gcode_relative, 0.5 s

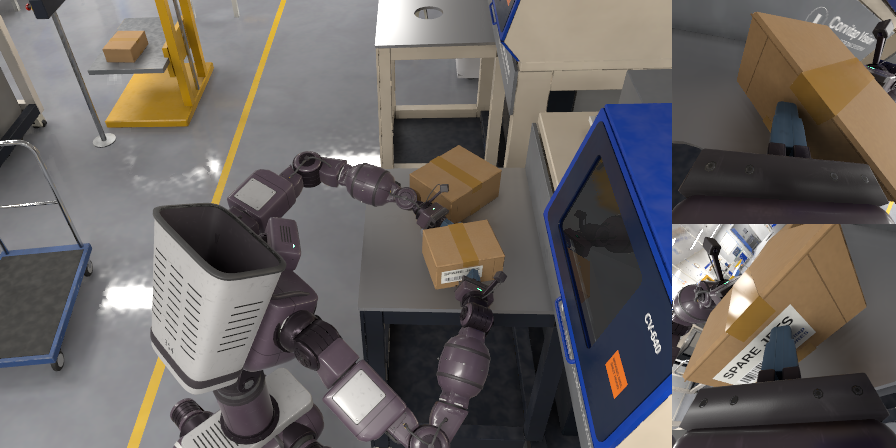R 661 -355 114, 70 70 -15, 56 -67 -48, 0. L 751 -197 119, 16 -95 -28, -92 -25 30, 0. Camera -342 -1117 1500, 43 59 -68, 76 -64 -8

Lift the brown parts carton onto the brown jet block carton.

T1 G91 G1 X52.1 Y38.8 Z71.4 A-1.3 B0.4 C4.6 S0.0
T2 G91 G1 X34.8 Y48.5 Z71.8 A-0.2 B0.3 C7.5 S0.4
